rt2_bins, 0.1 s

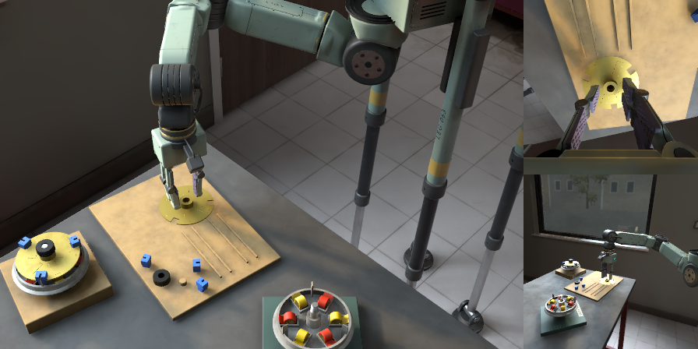R 683 132 870, 0 0 -100, 100 9 0, 37. Base. Camera 889 1048 1780, -27 -68 -68, -93 37 0

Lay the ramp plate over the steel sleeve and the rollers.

0 128 128 124 127 126 120 176 128 128 128
